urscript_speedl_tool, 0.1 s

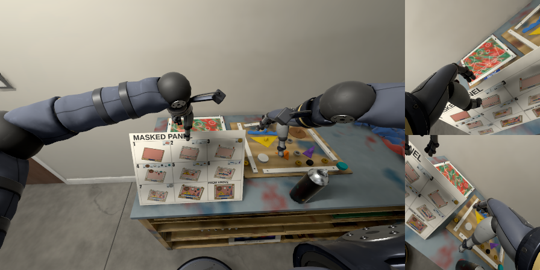R 215 337 327, 0 100 0, -25 0 97, 96, tips 15 -12 123, 21 106 124, 4 106 125, -13 107 122, -28 104 102. L -52 354 384, 0 100 -7, 6 -7 -100, 51, tips 15 -14 124, 24 -80 126, 7 -80 125, -10 -41 66, -21 -39 60. Base. Head -15 44. Camera 1497, 0 70 72, 100 0 0

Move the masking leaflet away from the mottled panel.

speedl(in_tool([0.000, 0.000, 0.000, 0.00, 0.00, 0.00]), a=5) # right
rq_move(0) # right
set_thumb([0.000, 0.000, 0.000]) # right
set_index([0.000, 0.000, 0.000]) # right
set_middle([0.000, 0.000, 0.000]) # right
set_ring([0.000, 0.000, 0.000]) # right
set_little([0.000, 0.000, 0.000]) # right
speedl(in_tool([0.002, -0.004, 0.066, 0.00, 0.00, 0.00]), a=5) # left
rq_move(137) # left
set_thumb([0.000, 0.000, 0.000]) # left
set_index([0.000, 0.000, 0.000]) # left
set_middle([0.000, 0.000, 0.000]) # left
set_ring([0.000, 0.000, 0.000]) # left
set_little([0.000, 0.000, 0.000]) # left
set_base([0.000, 0.000, 0.00])
set_head([0.00, 0.00])
